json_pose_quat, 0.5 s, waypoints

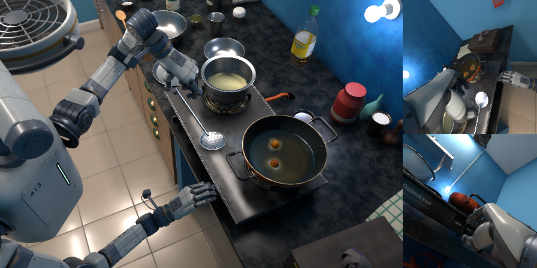R 431 252 40, 68 65 -34, 24 25 94, 29, tips 15 25 124, 21 69 126, 4 69 125, -12 69 122, -27 71 109. L 310 348 352, 0 0 -100, -100 0 0, 14, tips 18 -26 106, 17 -68 107, 6 -43 74, -10 -40 66, -21 -39 60. Camera 578 -249 1049, -20 57 -80, 94 35 1
{"right": {"position": [0.431, 0.252, 0.040], "rotation": [0.231, 0.318, 0.755, 0.525], "gripper": 0.029, "thumb": [0.015, 0.025, 0.124], "index": [0.021, 0.069, 0.126], "middle": [0.004, 0.069, 0.125], "ring": [-0.012, 0.069, 0.122], "little": [-0.027, 0.071, 0.109]}, "left": {"position": [0.310, 0.348, 0.352], "rotation": [0.000, -0.707, 0.707, 0.000], "gripper": 0.014, "thumb": [0.018, -0.026, 0.106], "index": [0.017, -0.068, 0.107], "middle": [0.006, -0.043, 0.074], "ring": [-0.010, -0.040, 0.066], "little": [-0.021, -0.039, 0.060]}}

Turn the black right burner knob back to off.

{"right": {"position": [0.439, 0.260, 0.040], "gripper": 0.030, "index": [0.021, 0.070, 0.126], "middle": [0.004, 0.070, 0.126], "little": [-0.027, 0.072, 0.109]}, "left": {"gripper": 0.015, "middle": [0.006, -0.043, 0.075], "little": [-0.021, -0.038, 0.060]}}
